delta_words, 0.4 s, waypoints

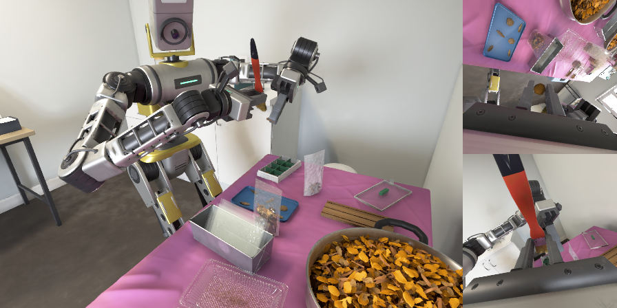R 61 155 680, 71 6 70, 67 25 -70, 25. L 110 223 706, -44 79 -43, -16 -54 -82, 23. Base. Camera 520, -1 42 91, 100 4 0

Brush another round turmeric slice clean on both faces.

R left 11 down 13 near 6 tipaway 9 cw 3 tipright 9 close 10 L right 1 down 3 tipnear 12 cw 8 tipleft 8 close 2 B500500500
